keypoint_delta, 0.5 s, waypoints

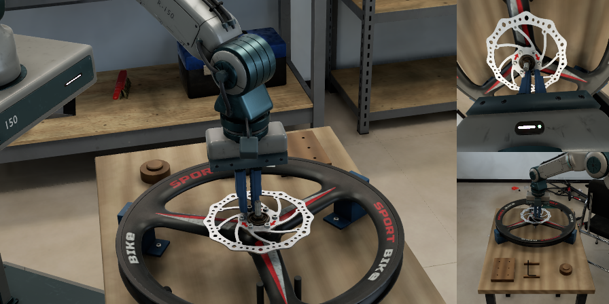R 2 636 945, 1 100 1, -99 1 -12, 7. Camera 745, -2 50 86, 100 5 0

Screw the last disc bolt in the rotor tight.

R500500500501500527497500471
